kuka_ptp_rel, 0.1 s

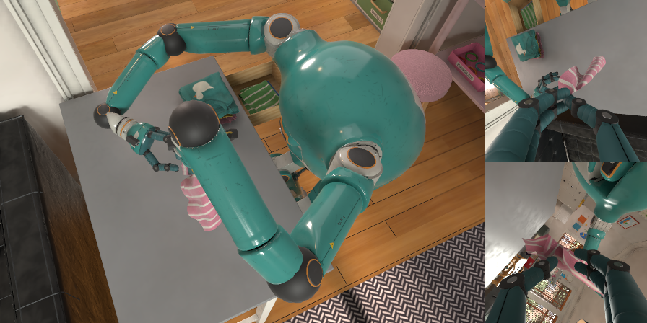R joints 109 50 -75 72 -8 83 44, 484 20 872, -64 77 -9, -53 -35 77, 24, tips 0 -21 145, 12 20 147, -12 20 147. L joints 136 72 -48 97 123 -105 -23, 453 129 1066, 4 -37 -93, 11 92 -37, 0, tips 0 4 144, 12 -3 146, -12 -3 147. Torso joints 272. Base. Camera 480 542 1740, -16 -47 -87, -95 30 2

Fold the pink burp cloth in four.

R: PTP_REL {A1 -0.27, A2 -1.73, A3 0.20, A4 -2.68, A5 0.43, A6 2.55, A7 -0.64}
R: GRIP(24.0)
L: PTP_REL {A1 -0.10, A2 0.29, A3 0.18, A4 0.59, A5 0.25, A6 0.13, A7 0.33}
L: GRIP(0.6)
